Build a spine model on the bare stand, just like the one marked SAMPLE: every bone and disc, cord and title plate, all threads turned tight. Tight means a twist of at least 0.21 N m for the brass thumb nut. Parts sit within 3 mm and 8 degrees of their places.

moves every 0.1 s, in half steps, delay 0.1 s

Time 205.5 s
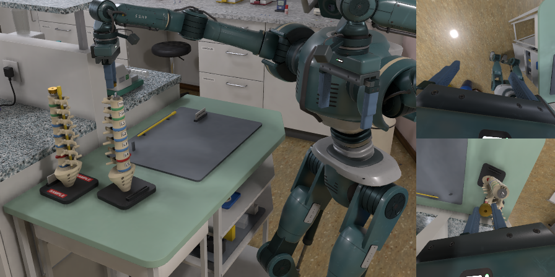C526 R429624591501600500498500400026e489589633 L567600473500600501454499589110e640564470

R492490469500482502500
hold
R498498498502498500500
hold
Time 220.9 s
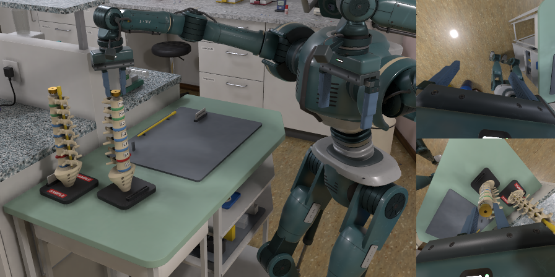C526 R434628583500600500412500453034e488590633 L567600473500600501454499589110e640564470

R500500500502386500500
R500500500500386500500
R500500500500386500500
R500500500500396500500e502496500
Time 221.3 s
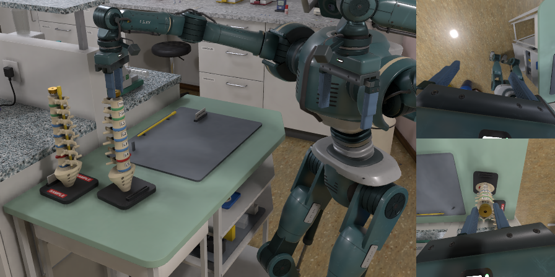C526 R434628583500600500477500403034e488591632 L567600473500600501454499589110e640564470

R500500500500434500500
R500500500
R500500500500496500500
R500500500500500500489
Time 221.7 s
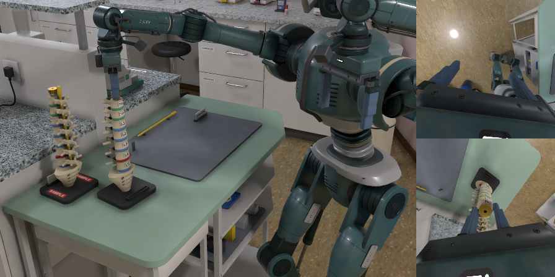C526 R434628583500600500516500401034e488590632 L567600473500600501454499589110e640564470

hold
hold
hold
R500500498500508500500
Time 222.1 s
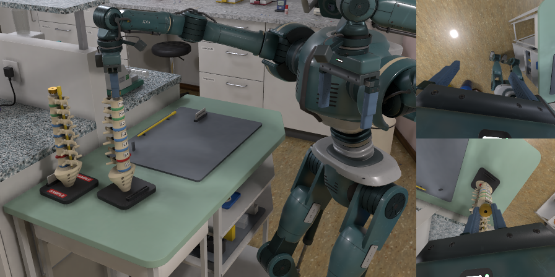C526 R434628583500600500516500401026e488590632 L567600474500600501454499589110e640564470

R500500500500546500500
R500500500500588500500
R500500500500610500500
R500500498500614500500
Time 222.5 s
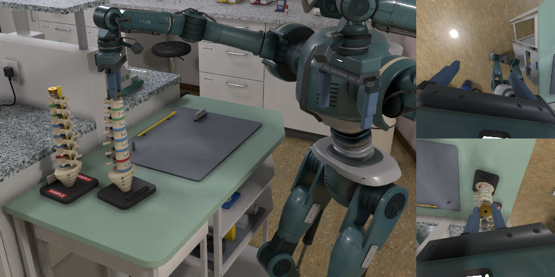C526 R434628583500600500473500404026e488590632 L567600474500600501454499589110e640564470

R500500498500614500500
R500500500498612500500
R500500500498612500500
R500500500500614500500
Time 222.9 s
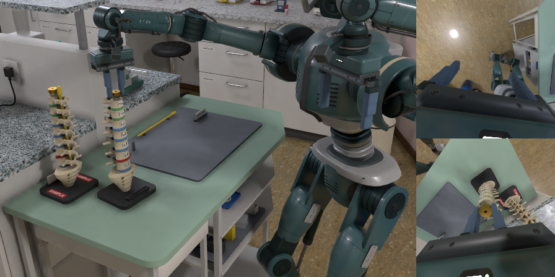C526 R434628583500600500411500455026e488590632 L567600473500600501454499589110e640564470

R500500500500614500500
R500500500500614500500e502490498
R500500500498614500500
R500500500498614500500
